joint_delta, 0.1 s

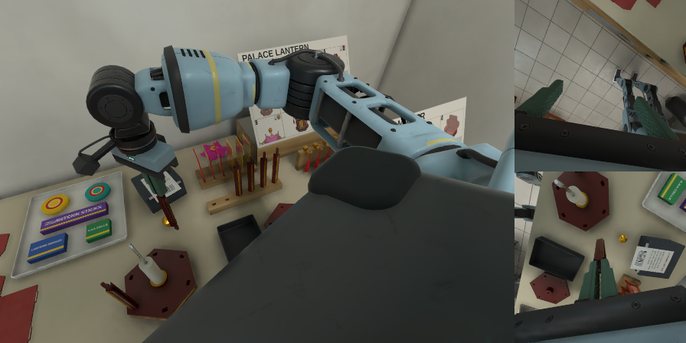R joints 105 32 -85 97 88 -93 -44, 494 -133 1013, 0 1 -100, 94 33 0, 5. L joints 130 90 -82 132 -69 112 -134, 280 403 1148, 1 0 -100, 0 -100 0, 110. Torso joints 473. Base. Head -45 46. Camera 125 -57 1394, 49 -49 -72, -71 -71 0

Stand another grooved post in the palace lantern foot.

R505458494483502502305495 L502500502500502502500500 T499 B500500500
